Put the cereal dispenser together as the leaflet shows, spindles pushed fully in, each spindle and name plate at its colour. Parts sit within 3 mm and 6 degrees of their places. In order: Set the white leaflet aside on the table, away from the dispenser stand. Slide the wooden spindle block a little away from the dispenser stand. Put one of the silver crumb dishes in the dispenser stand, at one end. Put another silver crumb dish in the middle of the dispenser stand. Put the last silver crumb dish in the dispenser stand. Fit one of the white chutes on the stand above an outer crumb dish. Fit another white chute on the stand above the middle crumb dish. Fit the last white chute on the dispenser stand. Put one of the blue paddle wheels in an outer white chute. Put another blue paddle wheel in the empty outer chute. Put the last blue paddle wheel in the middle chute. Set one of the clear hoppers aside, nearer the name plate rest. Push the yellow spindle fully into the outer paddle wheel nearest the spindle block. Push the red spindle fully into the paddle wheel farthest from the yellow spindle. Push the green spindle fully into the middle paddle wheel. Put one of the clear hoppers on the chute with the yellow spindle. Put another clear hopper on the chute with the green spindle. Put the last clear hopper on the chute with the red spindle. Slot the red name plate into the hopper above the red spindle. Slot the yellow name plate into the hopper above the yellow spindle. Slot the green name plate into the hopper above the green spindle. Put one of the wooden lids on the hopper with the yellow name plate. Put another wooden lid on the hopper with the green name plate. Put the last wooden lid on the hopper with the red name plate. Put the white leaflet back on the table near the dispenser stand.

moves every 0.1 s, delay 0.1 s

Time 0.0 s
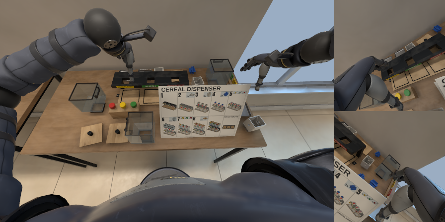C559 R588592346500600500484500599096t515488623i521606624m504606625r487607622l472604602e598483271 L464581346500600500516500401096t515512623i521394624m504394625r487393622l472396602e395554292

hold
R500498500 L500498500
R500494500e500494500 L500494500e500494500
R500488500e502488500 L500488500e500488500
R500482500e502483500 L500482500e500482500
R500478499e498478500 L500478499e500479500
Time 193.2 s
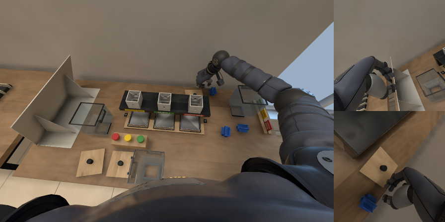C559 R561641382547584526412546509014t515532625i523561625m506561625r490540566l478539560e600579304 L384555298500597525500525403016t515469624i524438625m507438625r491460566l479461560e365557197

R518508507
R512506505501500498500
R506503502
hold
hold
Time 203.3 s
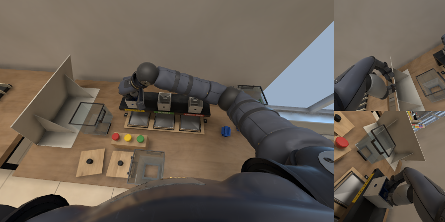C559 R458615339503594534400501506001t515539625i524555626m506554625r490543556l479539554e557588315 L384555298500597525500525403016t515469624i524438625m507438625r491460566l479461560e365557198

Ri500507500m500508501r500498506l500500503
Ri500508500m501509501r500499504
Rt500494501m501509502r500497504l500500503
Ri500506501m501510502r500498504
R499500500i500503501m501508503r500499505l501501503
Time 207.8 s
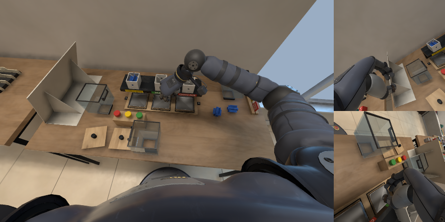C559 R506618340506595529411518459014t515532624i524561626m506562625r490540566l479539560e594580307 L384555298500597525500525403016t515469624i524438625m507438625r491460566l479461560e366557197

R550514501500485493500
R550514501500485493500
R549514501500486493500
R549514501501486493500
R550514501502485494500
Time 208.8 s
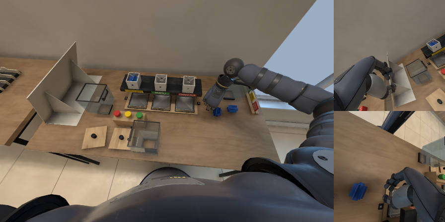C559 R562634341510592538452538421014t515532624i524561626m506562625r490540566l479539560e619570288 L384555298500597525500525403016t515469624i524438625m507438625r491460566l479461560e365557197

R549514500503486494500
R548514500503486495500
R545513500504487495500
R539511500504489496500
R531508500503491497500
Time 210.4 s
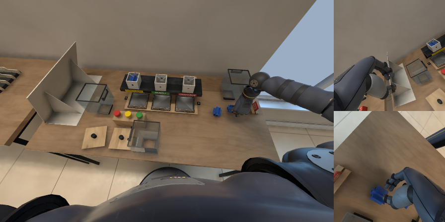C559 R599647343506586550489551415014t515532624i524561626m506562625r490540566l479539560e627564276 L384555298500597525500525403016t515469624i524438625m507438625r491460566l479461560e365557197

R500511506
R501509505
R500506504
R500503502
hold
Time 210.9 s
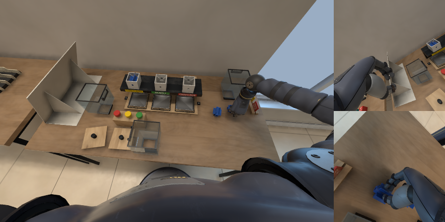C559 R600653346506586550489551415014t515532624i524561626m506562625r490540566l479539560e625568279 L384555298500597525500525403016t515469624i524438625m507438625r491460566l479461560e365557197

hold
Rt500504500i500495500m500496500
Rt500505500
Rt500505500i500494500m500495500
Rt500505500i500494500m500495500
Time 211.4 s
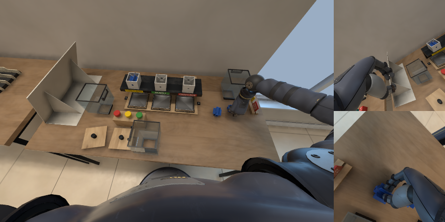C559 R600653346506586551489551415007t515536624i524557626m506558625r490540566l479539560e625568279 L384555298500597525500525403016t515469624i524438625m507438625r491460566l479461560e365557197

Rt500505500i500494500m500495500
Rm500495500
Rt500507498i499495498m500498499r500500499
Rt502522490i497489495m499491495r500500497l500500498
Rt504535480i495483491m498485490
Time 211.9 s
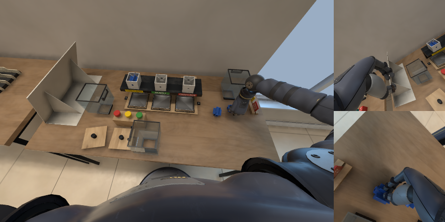C559 R600653346506586551489551415000t515538625i524552626m507554626r490540566l479539560e625568279 L384555298500597525500525403016t515469624i524438625m507438625r491460566l479461560e365557197

Rt506538477i494481490m498483489r500500497l501500497
R500499500t506537478i494480490m498482489r500500497
R500496500501501500500t506537479r500500497l501501497
R499490500r500500497
R497482500500502501500r500500497l500500498
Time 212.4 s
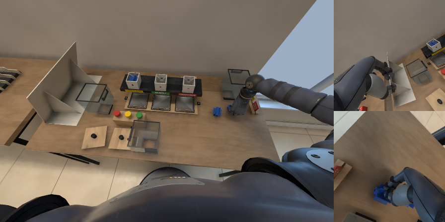C559 R600652346507586551489552415000t515541624i524552626m506553625r490540561l479540555e626567278 L384555298500597525500525403016t515469624i524438625m507438625r491460566l479461560e365557197

R493475501500504502500l500500498
R487470504501508502500r500501497l500500498
R480469505502513503500
R476473506502516505500l500501498
R474477507501517506500
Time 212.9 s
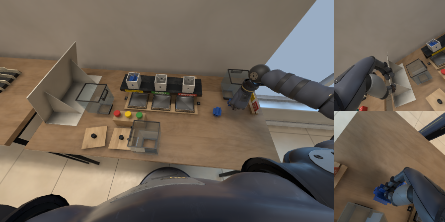C559 R594639348510585551476552418000t515541624i524552626m506553625r490541558l479540553e627564278 L384555298500597525500525403016t515469624i524438625m507438625r491460566l479461560e365557197

R473479508501517506500r499501499e495499510
R473480507501517506500e495498510
R473480507500517506500
R473479507499517506500r500502499l500501499
R472479508499517506500
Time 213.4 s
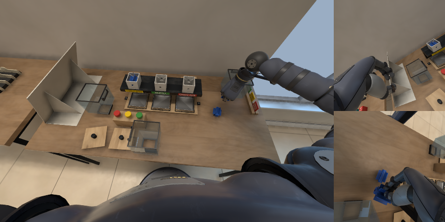C559 R578626352518586547443548433000t515541624i524552626m506553625r490542557l478541551e623564284 L384555298500597525500525403016t515469624i524438625m507438625r491460566l479461560e365557197

R473479508498516507500
R473479508498516507500
R473478508498517507500
R472478508497516507500
R472478508496516508500
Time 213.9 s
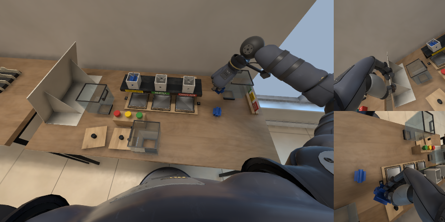C559 R563614356520591537419537454000t515541624i524552626m506553625r490543556l478542550e618566291 L384555298500597525500525403016t515469624i524438625m507438625r491460566l479461560e365557197

R473478508495516508500
R473478508495515508500t507536479i494479489
R473478509495515508500
R472478509494515508500e486497516
R472481509493515508500e486497515
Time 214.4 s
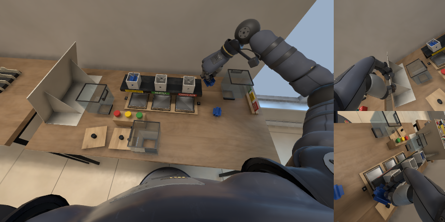C559 R549603359516596524406522475000t515541624i524552626m506553625r490543556l478542550e613566298 L384555298500597525500525403016t515469624i524438625m507438625r491460566l479461560e365557197

R472485509493514508500e485498515
R473492508492513508500e485502513
R475498508492512507500
R479503507494510506500
R483506505495508505500
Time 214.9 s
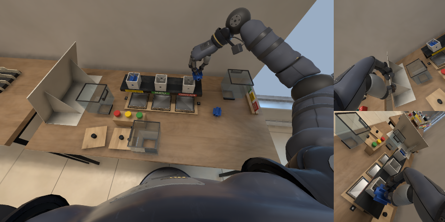C559 R532597364505600505400505501000t515541624i524552626m506553625r490543556l478542550e603567306 L384555298500597525500525403016t515469624i524438625m507438625r491460566l479461560e366557197

R488509503496506504500
R493509502498504502500
R496506501499502501500
hold
R500500500
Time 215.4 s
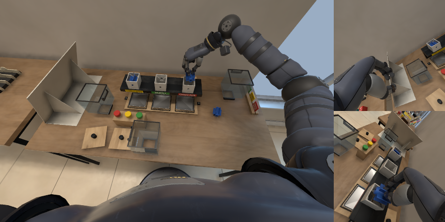C559 R527601365500600500400500509000t515541624i524552626m506553625r490543556l478542550e601569307 L384555298500597525500525403016t515469624i524438625m507438625r491460566l479461560e365557197

hold
Rl502497503
hold
hold
Rl501499502
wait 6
R500504499503504500500
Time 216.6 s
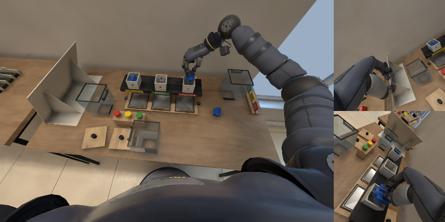C559 R527601365500600500400500509000t515541624i524552626m506553625r490543556l480538554e601569307 L384555298500597525500525403016t515469624i524438625m507438625r491460566l479461560e366557197

R500509498506507500500
R501510497506505500500
R501508498505502500500
R500506499
R500504499
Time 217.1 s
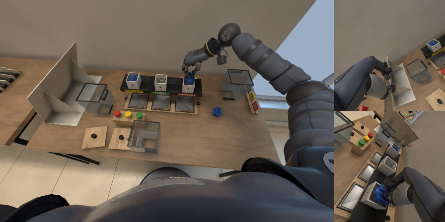C559 R527605365500600508401499516000t515541624i524552626m506553625r490543556l480538554e605571304 L384555298500597525500525403016t515469624i524438625m507438625r491460566l479461560e365557197

R500503498
R500502496
R500501498496500500500
R500502502492500500500
R500504504491500501500
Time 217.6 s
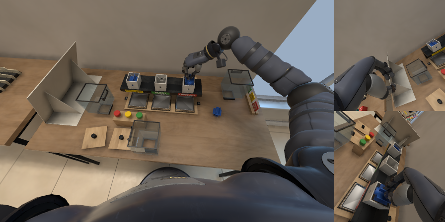C559 R527606364501600504401500516000t515541624i524552626m506553625r490543556l480538554e604572304 L384555299500597525500525403016t515469624i524438625m507438625r491460566l479461560e365557197

R500505504492500501500
R500505503
R500505501498500500500
R500503500
hold
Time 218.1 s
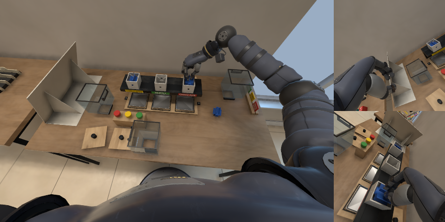C559 R527609365500600495401500516000t515541624i524552626m506553625r490543556l480538554e601573306 L384555298500597525500525403016t515469624i524438625m507438625r491460566l479461560e365557197

hold
R501504501
R501508501
R500510500
R500510500
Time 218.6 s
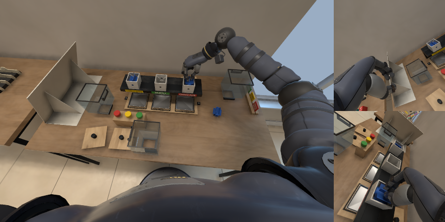C559 R528612365500600494401501516000t515541624i524552626m506553625r490543556l480538554e601574306 L384555298500597525500525403016t515469624i524438625m507438625r491460566l479461560e365557197

R500508500
R500506500
hold
Rl500499501
hold
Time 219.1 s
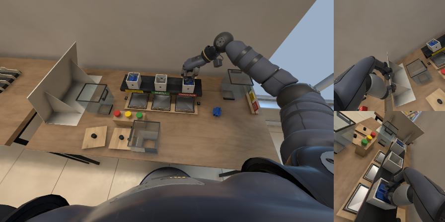C559 R527614365499600495401500516000t515541624i524552626m505553625r490543556l480538554e600575306 L384555299500597526500526403016t515469624i524438625m507438625r491460566l479461560e366557198

hold
Rt505528486i496484492m499486492
Rt502510497i499494498m500495498
Rt500499500i501501500m499501500
Rt499498500i502502500m497503500
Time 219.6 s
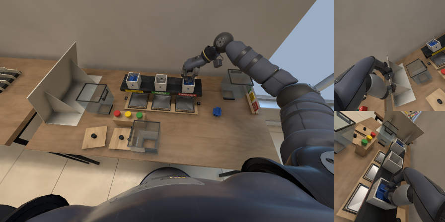C559 R527615365499600495401500516000t515540624i522552626m508553625r490543556l479537555e600575305 L384555298500597525500525403016t515469624i524438625m507438625r491460566l479461560e365557197

Rt500498499i501504500m499504500
Rt500497499i500505500m500505500
Rt501496500i500507500m500507501r500498503l500500501
Rt500496501i500505500m500508502r500499503
Rt500496501m500510502r500498506l500501504
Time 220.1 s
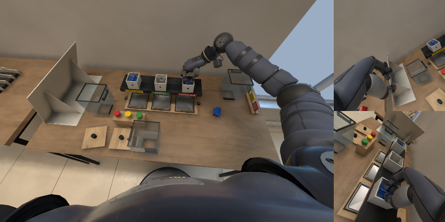C559 R528615365500600494401500516005t515536623i523558625m506555623r490543556l479537555e600575305 L384555298500597525500525403016t515469624i524438625m507438625r491460566l479461560e365557197

R499496501t500495501m500511503r500499503
R499492501t501494501m501512503
R499486500t500494501r500500502
R499482500t500499501m501505502l500501501
R500480500t500502500m500498500r500500502
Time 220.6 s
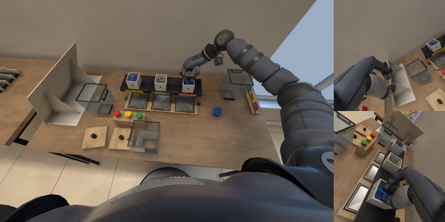C559 R528611365500600494401500516017t515531624i524560625m506566626r490541562l479538559e601574306 L384555298500597525500525403016t515469624i524438625m507438625r491460566l479461560e366557197

R500483499m500494499r500500502
R501489500m500493499r500500502
hold
Rr500499501
Rr500499501
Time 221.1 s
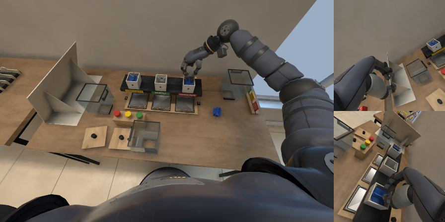C559 R528604365500600494401501516013t515533625i524560625m507561626r490541565l478539559e601571307 L384555298500597525500525403016t515469624i524438625m507438625r491460566l479461560e366557197

R500500499t500499500i500501500m500501500
R505500497500500498500e505495498
R512501494500501495500
R520501490499502492500
R528502487499503489500
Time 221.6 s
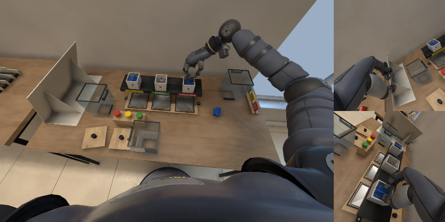C559 R533605362507600494402508518014t515532624i524561625m507562626r490540566l478539559e604569305 L384555298500597525500525403016t515469624i524438625m507438625r491460566l479461560e366557197

R535508484499504486500
R539516481498504485500
R539525481497503485500
R536532482497503486500
R533536485498503487500
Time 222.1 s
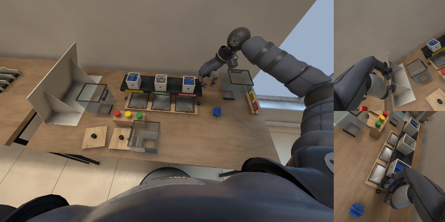C559 R554615353532594489409534523014t515532624i524561625m507562626r490540566l478539559e613567297 L384555298500597525500525403016t515469624i524438625m507438625r491460566l479461560e365557197

R530538486498503488500
R523541489498503490500
R516543492499502493500
R510539495499501496500e500507497
R506531498500500498500
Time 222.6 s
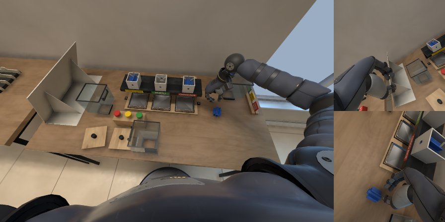C559 R566637347546587485417549526014t515532624i524561625m507562626r490540566l478539559e616571292 L384555298500597525500525403016t515469624i524438625m507438625r491460566l479461560e365557197

R503522499
R502515498500500499500
R501507499
hold
R500500500
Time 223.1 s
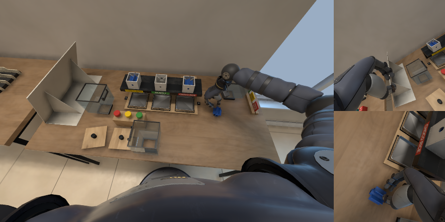C559 R567644347548587485417550526015t515532624i524561625m507562626r490540566l478539559e615573292 L384555298500597525500525403016t515469624i524438625m507438625r491460566l479461560e365557197

hold
R500501500
R502504499
R505508498500500501500
R507511498501501501500
R508513498
R508513498
